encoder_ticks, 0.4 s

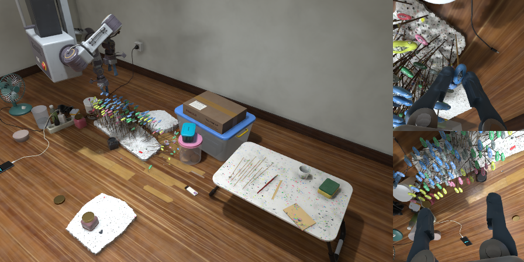R joints 122 -2 61 107 53 -22 18, 311 -5 492, 0 0 -100, 0 -100 0, 72. L joints 84 0 -15 84 -21 7 -60, 342 259 215, 11 -10 -99, 87 49 5, 13. Torso joints 40. Base. Camera -386 -1649 1306, 52 61 -60, 77 -64 2
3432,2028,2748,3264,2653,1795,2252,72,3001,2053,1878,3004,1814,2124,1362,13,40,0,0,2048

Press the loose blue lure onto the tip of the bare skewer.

3432,2030,2748,3267,2653,1796,2253,72,2985,2053,1882,2984,1819,2122,1367,10,40,0,0,2048
